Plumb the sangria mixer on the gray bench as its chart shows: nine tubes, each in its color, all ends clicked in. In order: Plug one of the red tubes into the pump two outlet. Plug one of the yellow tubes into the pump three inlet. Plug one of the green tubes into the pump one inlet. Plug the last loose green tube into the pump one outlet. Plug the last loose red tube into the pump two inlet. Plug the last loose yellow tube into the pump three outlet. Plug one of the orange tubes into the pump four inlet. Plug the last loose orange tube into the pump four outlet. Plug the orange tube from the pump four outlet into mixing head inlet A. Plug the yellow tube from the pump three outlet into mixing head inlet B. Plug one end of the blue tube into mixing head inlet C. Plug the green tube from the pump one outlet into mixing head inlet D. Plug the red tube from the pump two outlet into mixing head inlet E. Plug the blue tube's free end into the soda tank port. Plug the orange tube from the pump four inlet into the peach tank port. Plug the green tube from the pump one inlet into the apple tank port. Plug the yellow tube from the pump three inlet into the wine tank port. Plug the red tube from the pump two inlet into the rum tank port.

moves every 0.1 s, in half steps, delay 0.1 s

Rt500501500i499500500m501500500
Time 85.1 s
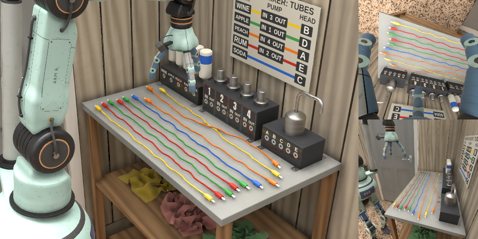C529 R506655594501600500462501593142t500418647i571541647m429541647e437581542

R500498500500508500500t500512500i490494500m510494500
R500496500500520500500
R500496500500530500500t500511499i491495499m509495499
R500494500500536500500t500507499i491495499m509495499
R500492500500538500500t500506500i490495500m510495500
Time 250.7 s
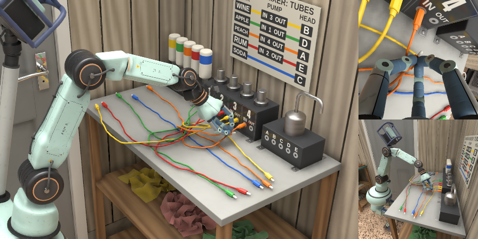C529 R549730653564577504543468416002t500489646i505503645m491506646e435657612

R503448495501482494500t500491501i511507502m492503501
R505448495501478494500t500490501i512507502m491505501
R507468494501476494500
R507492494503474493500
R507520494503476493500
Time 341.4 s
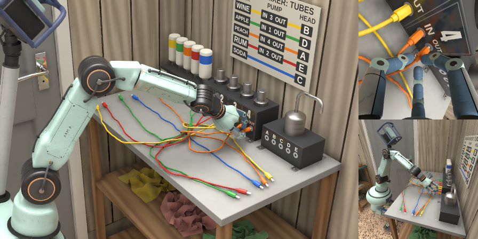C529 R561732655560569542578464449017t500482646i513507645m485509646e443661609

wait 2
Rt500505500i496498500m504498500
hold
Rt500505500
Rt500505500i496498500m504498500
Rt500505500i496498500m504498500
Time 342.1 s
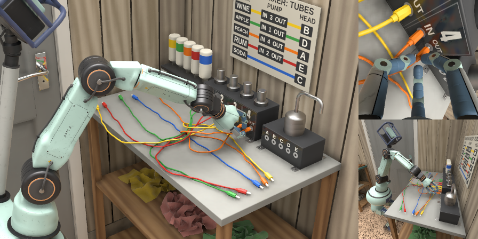C529 R561732655559569542578464449012t500486647i512507646m487507646e443661609

Rt500505500i496498500m504498500
Rt500506500i496497500m504498500
Rt500506499i496497500m504498500
Rt500506499i496497500m504497500
R500500500t500507499i495497500m505496500
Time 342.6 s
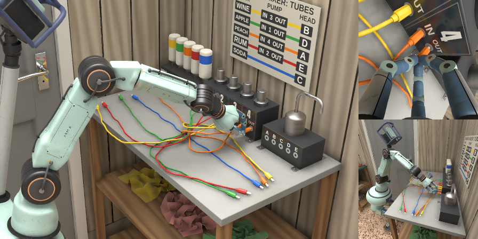C529 R561732655559569542578464449001t500492648i507504647m491506647e443661609

Rt500505499i498498499m503498499
Rt500510495i490494494m510494494
R502500501502502500500t500511494i489493493m512493493
R504500501504500501500i489493494m511493494
R504500501507500503500
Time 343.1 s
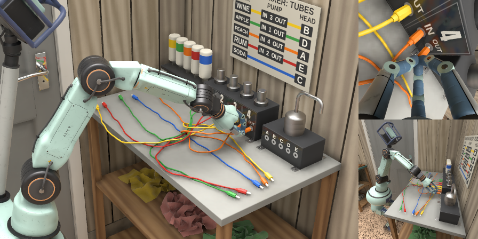C529 R560732655560569542578464449000t500494648i506504648m492505648e443661609

R507500503507500504500
R510500506507500504500
R515498511505500503500m511495494
R517498512500500500500t500511494i489492493m513495493
R518500514490500494500t500513494i488492492m515495492
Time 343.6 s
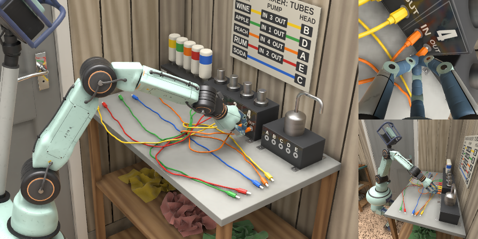C529 R562732655557568545579469446000t500493648i504504648m491502648e445662609

R516500515483500488500t500514493m516493491
R516502517479500482500i487491491
R514504517482500484500
R515502511497502495500t500511495i490493494m513495493
R516504507512502507500i491493495m512495494
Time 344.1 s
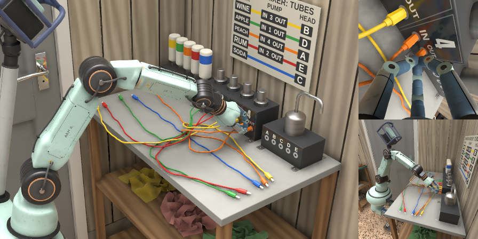C529 R563731657563568536576455453000t500493648i504504647m491503648e444662611

R508502500516500509500
R501500498511500504500
R500500498506502501500
Ri490493493m513494493
R500500500t500512494i489492492m514493492
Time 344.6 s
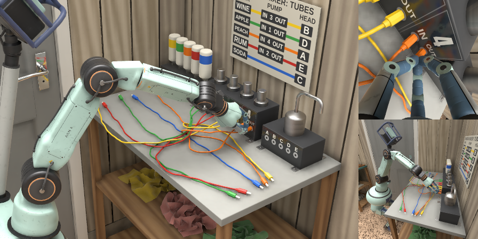C529 R563731657560568541577463449000t500494648i504504648m491503649e445662610

Rt500513493i488491491m515493491
hold
R498498499t500506495i494495494m509496493
Rt500494498i506501498m498502497
R493494496t500486499i513506499m490506498
R488492493t500486500i513506500m489507500
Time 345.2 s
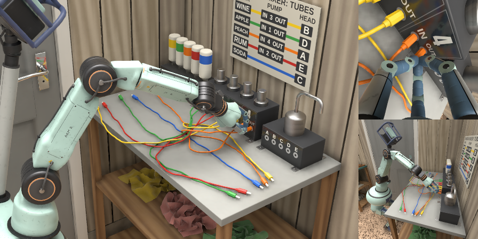C529 R563730656560568541577463448001t500491647i507505646m492504646e444662610

R485486489t500490500
R482482486
R483484488499506502500
R485484489499514502500
R487484489500520502500
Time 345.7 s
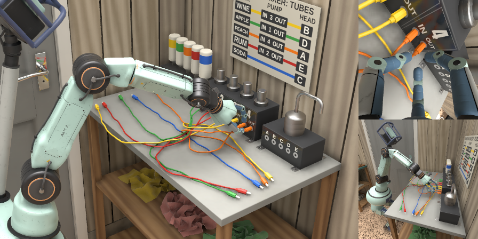C529 R558726653561569539576463446026t500479647i518511647m482510647e440659608

R487482487500522500500
R486482485499524502500
R488482482499526502500
R491482478499528504500
R493480477497528505500
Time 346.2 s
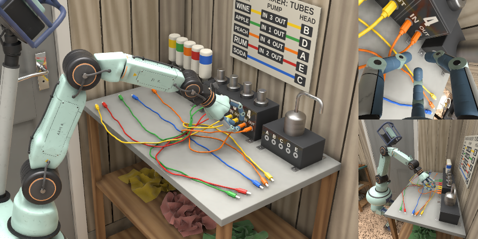C529 R555722649568569525563464431026t500479647i518511647m481510647e433655607

R496478472497532505500
R498478466497534507500
R503478460499536506500
R507482459499538506500
R509486459500538508500
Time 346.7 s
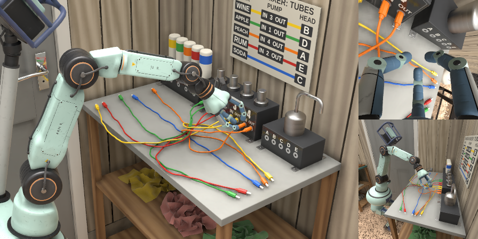C529 R555716639568573503541466415026t500479647i518511647m481510647e431655607

R513488458499538506500
R517492459499538504500
R518498461499538504500
R520502463500540502500
R521506464500538500500
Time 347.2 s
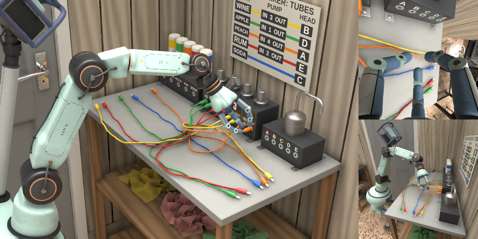C529 R558714627561577480510468406026t500479647i518511647m481510647e437658610

R523510468498538499500
R524512470497538497500
R524516472497536497500
R522520472495536495500
R525524476495538495500
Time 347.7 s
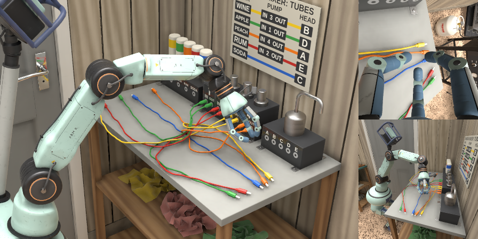C529 R564717618552575459475467409026t500479647i518511647m481510647e449665613

R526528478495538495500
R528532477493536496500
R528536479493536496500
R530542481493536496500
R531546483493536497500
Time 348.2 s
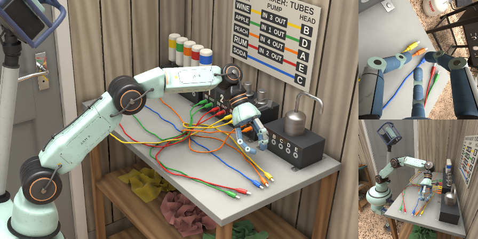C529 R571725611537571440444465425026t500479647i518511647m481510647e464681618

R524540486496528499500
R516534490496520499500
R511522493498512499500
R505516495498508500500e528586504
R501508496e515552505
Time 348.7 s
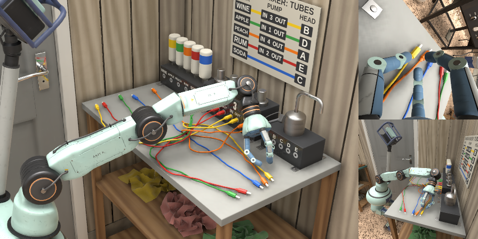C529 R575733608525569432430464438026t500479647i518511647m481510647e480709621

hold
R500500500500500500500
hold
R501500498e502510501
R506504490e499496496
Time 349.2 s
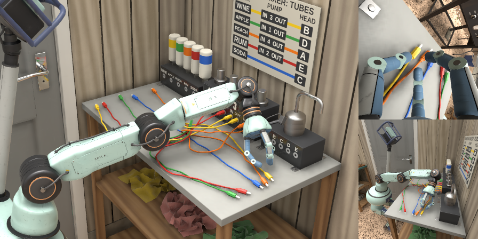C529 R576734607524568431429463440026t500479647i518511647m481510647e482715621

R508506482e493468489
R507510478e491456488
R508516480
R506518488
R503518495
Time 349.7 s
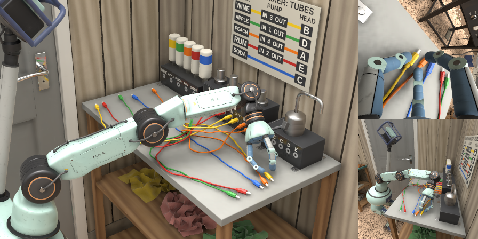C529 R577737603523568431429463440026t500479647i518511647m481510647e481710619

R500516498
R500516500
R500508500
hold
hold
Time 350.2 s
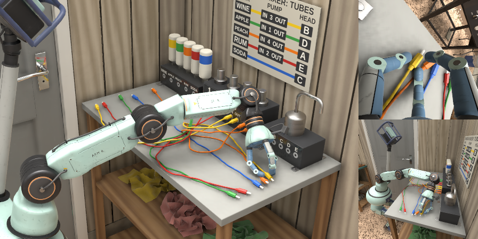C529 R577741602524568431429463440026t500479646i518511647m482511646e480706619

R500504500t500505500i496497500m504497500
R500506500
R502508500i495497500
Rt500504500i495498500m503497500
R502506500t500504500i495498500m503496500
R501508498t500501500i497499499m502497499
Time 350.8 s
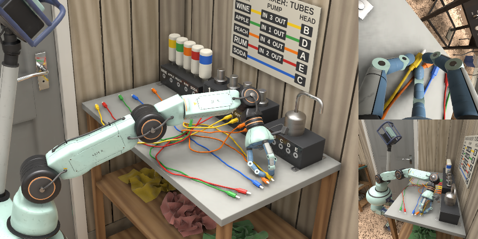C529 R577741602524568431429463440015t500485646i514508647m487510646e480706619

Rt500505498i493496496m506494496
Rt500508496i490494494m511491494
Rt500509496i490494495m511491494
R500502500i493496496
R500494500
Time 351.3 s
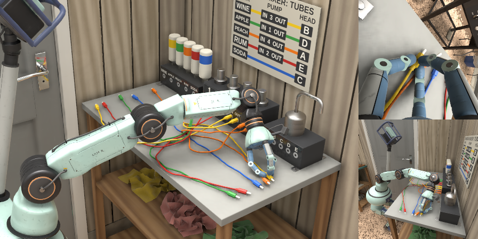C529 R577742602524568431429463440007t500487646i507504644m490510646e480706619

R500484500
R502472500t500506497i497498498m506492495
R502464500t500504498i500500501m504494497
R500468498t500505498m505493497e515544501
R498478499e511538504
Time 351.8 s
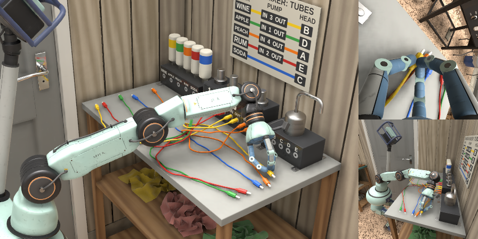C529 R578737602524568431429463439003t500488646i504502642m492509645e482711619

R498488499t500505498m504494497
Re502510501
Re502510501
R500500500e502512501
Re502512501
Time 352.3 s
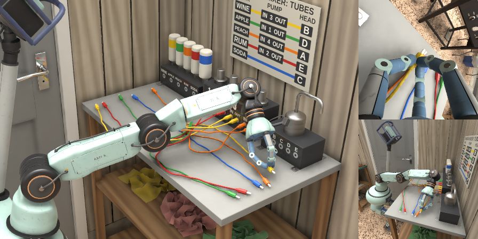C529 R577733602524568431429463440003t500488646i504502643m491509646e483714619

hold
hold
R504496501500498500500e488466501
R507492503500492500500e475422498
R505492503500486500500
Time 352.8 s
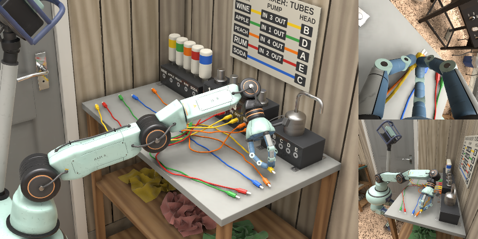C529 R578733602524568431430463439003t500488646i504502643m491509646e483713619

R507494503500480500500t500506497i498499498m506493495
R513496503502474500500t500507497i497498498m507492495
R516502507502470500500m508492495
R518510508500470500500
R521520510500470500500t500507496i497499498
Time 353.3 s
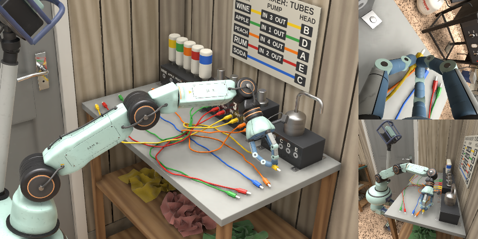C529 R581732603537568437443463426003t500488646i504502643m492509646e474692617

R521528510502472500500
R516530509502480500500
R510528506502486500500
R505522503t500505497i499500500m506493495
R502510500t500504498i501501501m505493496
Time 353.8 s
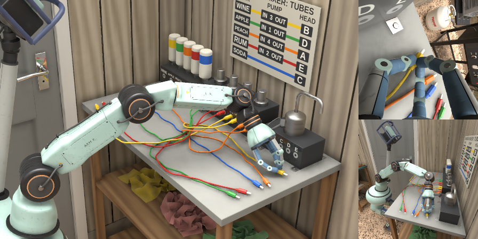C529 R586739606550568446460463416002t500488645i504502642m492509646e471687616

R500504500500498500500
hold
R500500500
Rt500503499m502496498
Rt500501500m501499500
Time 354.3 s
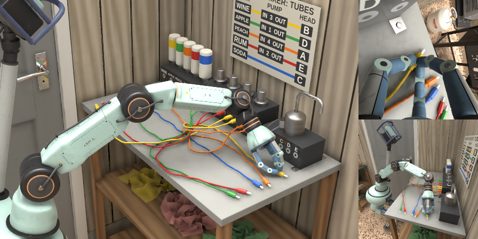C529 R586741606551568447461463415003t500488646i505502643m492509646e471686615

Rt500499500i501500500m499501500
Rt500497500i503502500m497502500
Rt500495499i505503500m496502499
Rt500492500i510506502m492502500
Rt500494501i510506503m493501501
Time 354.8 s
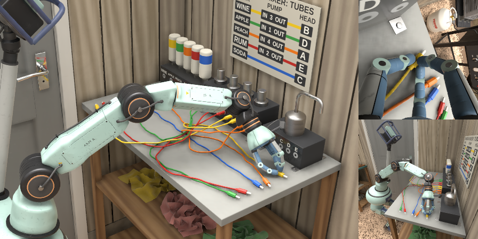C529 R586741606551568447461463415007t500485646i506503643m490510646e471686615

Rt500497501i508505503
Ri505503502m497500501
R500496500i503502501
R500492500
R500484500
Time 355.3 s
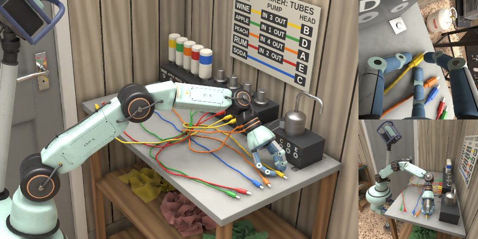C529 R586740606551568447461463415025t500479647i517510646m482511646e471686615

R498476500500502500500
R493472497500508500500
R487474495500516500500
R476480493500526500500
R471484490500532500500
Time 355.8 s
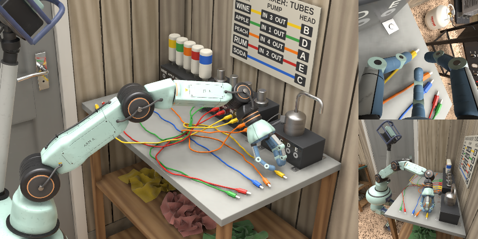C529 R584734605547568445456464418026t500479647i518510646m482511647e471686616

R469492489498536500500
R467500489498536500500
R469506491500534500500
R473508490500530500500
R479510490499524502500
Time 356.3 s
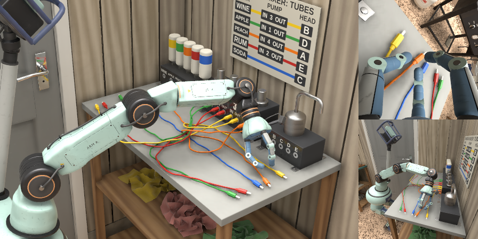C529 R575733602528568433433464435026t500479647i518510646m482511647e475693618

R484508493499518502500
hold
hold
hold
hold
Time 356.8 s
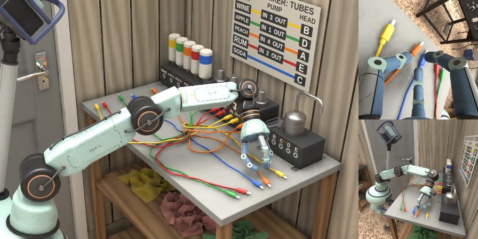C529 R572734601519568429425463445026t500479647i518510646m482511647e478699618

R507504486500498500500e499504494
R513506475500496500500
R514510470
R513514475500498500500
R507520484500498500500
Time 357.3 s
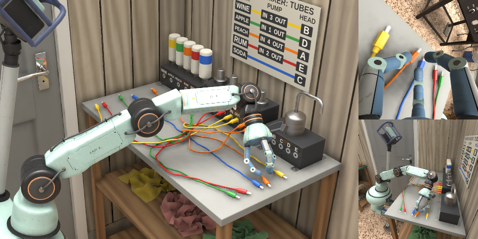C529 R574736596520568430426463443026t500479647i518510646m482511647e478699616

R503520495
R500518500
R500516500
R500510500
hold
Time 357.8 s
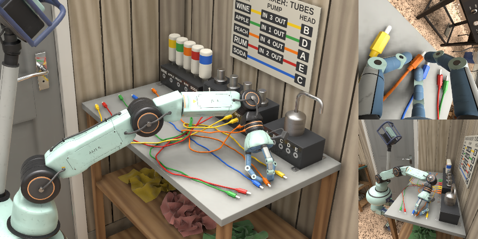C529 R575741594520568430427463443026t500479646i518510646m482511647e478699615

Rt500499500
hold
Rt500504500i496498500m504497500
R500504500
R500506500i496498500m504497500
Rt500504501i496498500m504497500
R500506500t500503501i496498500m504497500
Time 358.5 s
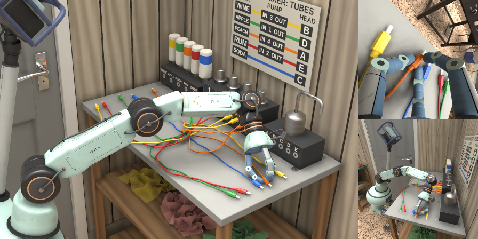C529 R575741594521568430427463443017t500484646i515509646m485509647e478699615

Rt500499500i499500500m501499499
R500508498500500500500t500501499i496498498m505496497
Rt500504497i493496495m509493494
Rt500506497i491494494m511492493
Rm510492494
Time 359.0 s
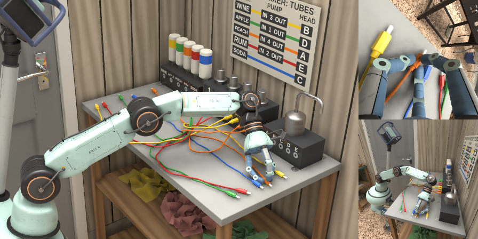C529 R575742594521568430426464443011t500486645i510506645m487509646e478698615

R500502498i496498498m510491494
R500494498t500506498i497498499
R500482498m509491494
R500470500t500504498i501501501m505493497
R500466500t500505498
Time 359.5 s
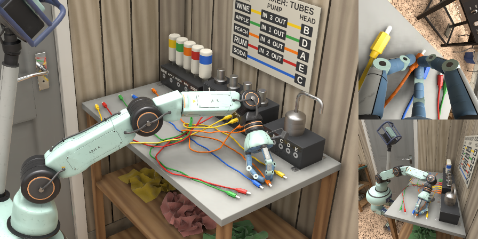C529 R575740594521568430427464443007t500486646i506503643m489508646e478698615

R500470500m505492497
R500476500
R500488500t500504498i502501501m503493497
Ri501501501m503495498
hold
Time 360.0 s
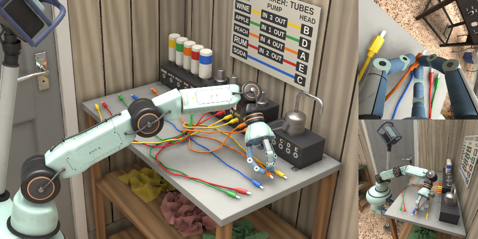C529 R575733594521568430427464443009t500485646i508505644m488508646e478699615

Rt500504498m503495498
R500498500500498500500
R498492499500492500500
R496486499500486500500
R493480497502478500500i499499499m504494497
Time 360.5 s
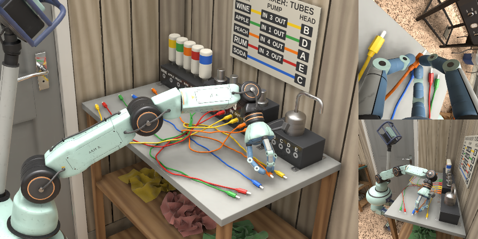C529 R575733594523568430428463441010t500485646i509505644m487508647e477696615

R492476500502470501500i500499500m503495498
R488472501504466501500i499499499m504494497
R489472505504466501500t500505498i498499499m505493497
R487472507505464503500t500506497i497498498m506492496
R488474511505462505500t500507497i496498498m507492495
